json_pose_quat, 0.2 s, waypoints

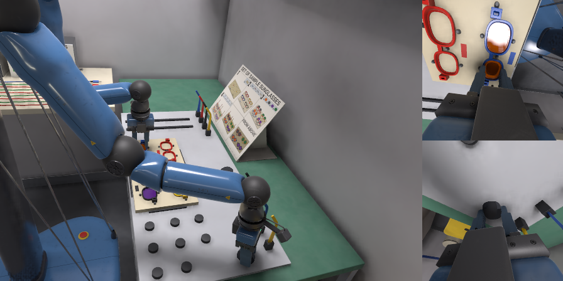R 583 -466 824, 10 -10 -99, 67 74 0, 37. L 351 72 846, 0 0 -100, -100 3 0, 32. Base. Camera 253 -875 1503, 32 78 -54, 95 -30 13
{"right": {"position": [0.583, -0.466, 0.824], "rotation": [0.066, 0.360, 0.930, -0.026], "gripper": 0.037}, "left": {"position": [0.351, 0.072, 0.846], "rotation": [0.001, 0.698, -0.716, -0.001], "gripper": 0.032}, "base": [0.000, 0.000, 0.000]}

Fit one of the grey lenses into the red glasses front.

{"right": {"position": [0.583, -0.466, 0.822], "rotation": [0.066, 0.361, 0.930, -0.025], "gripper": 0.001}, "left": {"position": [0.352, 0.071, 0.846], "rotation": [0.001, 0.698, -0.716, -0.002], "gripper": 0.013}}
